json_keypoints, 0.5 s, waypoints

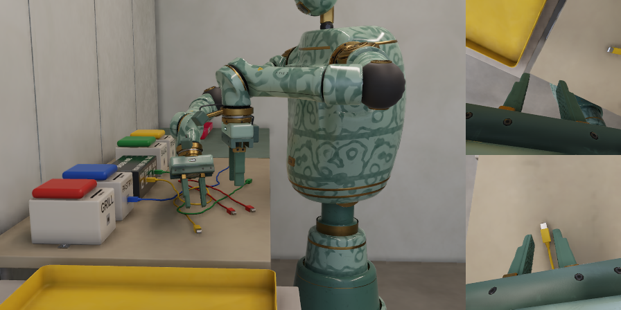R 455 163 73, -3 50 -86, 100 5 -1, 30. L 394 378 184, 1 0 -100, -1 -100 0, 42. Base. Camera 631 1486 443, -20 -96 -18, -98 20 0
{"right": {"points": [459.0, 102.8, 176.9, 430.6, 162.2, 73.5, 480.1, 164.5, 73.1]}, "left": {"points": [393.6, 378.3, 303.7, 394.1, 347.2, 183.7, 394.5, 409.1, 183.7]}, "base": [0.0, 0.0, 0.000]}

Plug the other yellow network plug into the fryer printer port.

{"right": {"points": [457.4, 107.8, 119.9, 429.4, 167.4, 16.6, 478.9, 169.7, 16.3]}, "left": {"points": [393.4, 378.2, 303.8, 394.0, 347.1, 183.9, 394.4, 409.0, 183.8]}}
